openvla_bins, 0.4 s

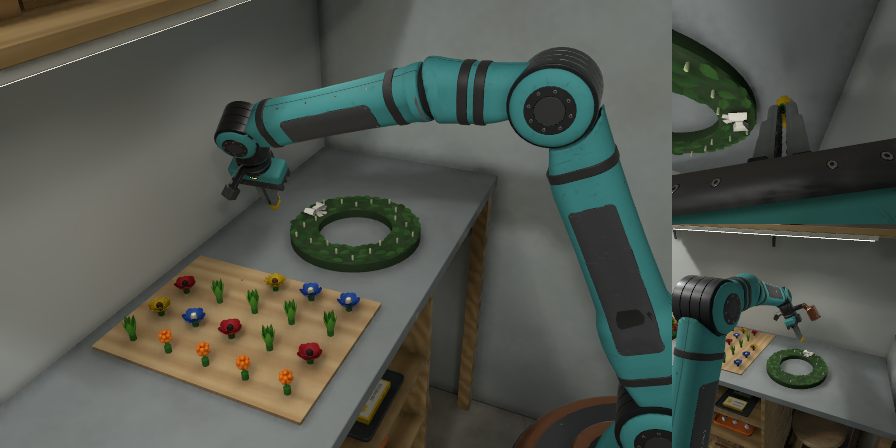R -139 -55 1326, 15 53 84, -94 -17 28, 7. Camera 692, -4 -86 -51

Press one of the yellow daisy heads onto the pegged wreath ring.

129 143 139 165 155 118 17
